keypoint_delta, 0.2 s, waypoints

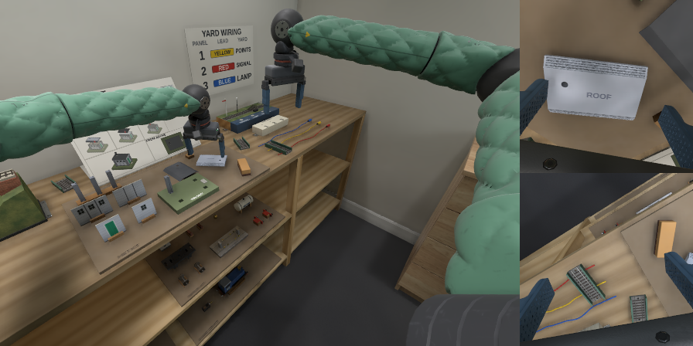R 73 240 717, 0 100 0, -87 0 -49, 110. L -196 422 746, 1 99 16, -99 -2 14, 110. Camera 481, 0 57 82, 100 0 0

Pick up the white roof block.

R499500500500499500500500500 L515514509498501490501497517
